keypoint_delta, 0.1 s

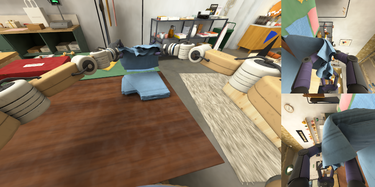R 67 203 656, -69 12 72, 3 99 -14, 3, tips 0 -12 143, 0 8 142. L -111 200 613, 25 12 96, -3 -99 13, 0, tips 0 10 143, 0 -7 143. Base. Camera 1249, 0 69 72, 100 0 0

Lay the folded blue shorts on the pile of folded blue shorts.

R499510501500504500499495501t500526485i500466478 L499511500500504500500495501t500476486i500533477 B500500500
